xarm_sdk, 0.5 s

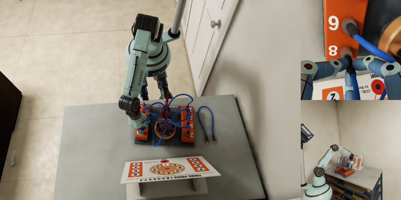R 463 -309 108, 19 13 -97, 78 59 23, 7, tips 0 -12 142, 9 6 142, -10 5 142. Base. Camera 875 -464 1213, -44 22 -87, 45 89 0
arm.set_servo_cartesian([463.0, -308.6, 107.8, 166.7, 0.3, 126.9])
arm.set_gripper_position(42)
arm.move_thumb(0.0, -12.3, 142.2)
arm.move_index(9.3, 5.8, 141.6)
arm.move_middle(-10.0, 5.2, 141.9)
base.move(0.0, 0.0, 0.0)

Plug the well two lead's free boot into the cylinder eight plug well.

arm.set_servo_cartesian([463.5, -308.2, 102.9, 166.6, 0.4, 127.0])
arm.set_gripper_position(187)
arm.move_thumb(0.0, 15.6, 121.4)
arm.move_index(-24.2, -13.6, 108.6)
arm.move_middle(24.5, -14.5, 107.8)
base.move(0.0, -0.2, 0.0)
